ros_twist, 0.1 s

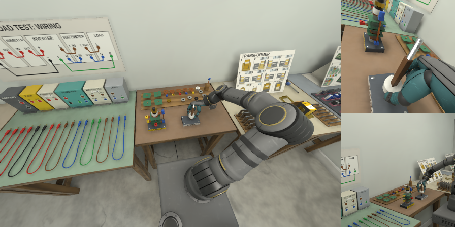R 409 -56 58, -28 27 -92, 70 72 0, 20, tips 13 16 104, 13 61 105, 5 37 56. Base. Head -10 52. Camera 13 145 613, 61 -11 -79, -17 -99 0

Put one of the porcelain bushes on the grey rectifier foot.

twist: {linear: {x: 0.000, y: -0.001, z: -0.066}, angular: {x: 0.00, y: 0.00, z: 0.00}}
gripper: {position: 0.005}
thumb: {thumb_x: 0.001, thumb_y: 0.011, thumb_z: -0.003}
index: {index_x: 0.003, index_y: -0.016, index_z: -0.005}
middle: {middle_x: 0.000, middle_y: 0.000, middle_z: 0.000}
cmd_vel: {linear: {x: 0.000, y: 0.000}, angular: {z: 0.00}}
head: {pan: 0.00, tilt: 0.00}
